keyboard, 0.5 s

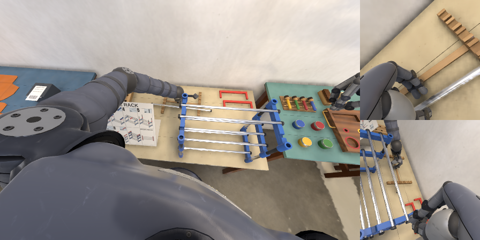R 430 299 197, 0 100 1, -64 -1 77, 0, tips 13 41 124, 24 47 125, 6 51 124, -10 41 61, -21 40 55. L 9 783 514, -3 98 -22, -13 -22 -97, 22, tips 15 -29 124, 24 -65 125, 6 -65 126, -10 -40 66, -21 -39 60. Base. Head 25 63. Camera 821, 0 89 45, 100 0 0

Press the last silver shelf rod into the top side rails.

L> a1 f9 s2 x2 thumb 0 -2 0 index 0 3 0 middle 0 3 0
